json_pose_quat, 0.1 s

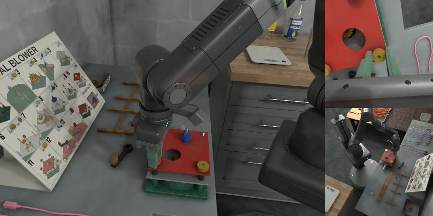R 378 329 103, 0 0 -100, -30 95 0, 24. Base. Camera 145 662 514, 46 -70 -55, -82 -57 3
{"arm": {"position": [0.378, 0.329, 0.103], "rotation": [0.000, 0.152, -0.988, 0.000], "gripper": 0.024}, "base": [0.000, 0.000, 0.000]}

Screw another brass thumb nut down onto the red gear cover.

{"arm": {"rotation": [0.001, -0.070, -0.998, 0.001], "gripper": 0.000}}
